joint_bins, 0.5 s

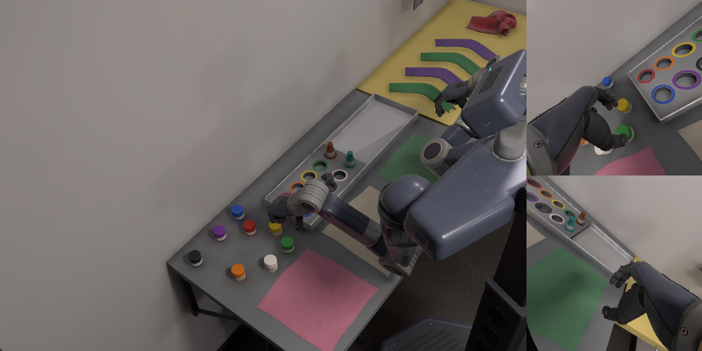R joints -21 57 65 107 -19 -115 -74, 475 -294 980, 0 0 -100, 92 40 0, 46, tips 15 16 124, 24 77 125, 7 77 125, -10 40 66, -22 39 59. L joints -30 22 60 117 -10 -91 -17, 441 332 904, 1 0 -100, -93 -36 -1, 57, tips 15 -11 124, 24 -83 126, 7 -83 125, -10 -40 66, -22 -39 60. Torso joints 581. Base. Camera -513 774 2207, 64 -26 -72, -47 -87 -11

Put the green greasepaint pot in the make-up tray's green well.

128 128 128 128 128 128 128 124 128 128 128 128 128 128 128 128 128 128 128 128 128 128 128 128 106 141 126 151 141 126 153 128 128 128 128 128 128 128 128 128 128 128 128 128 128 128 128 128 128 128
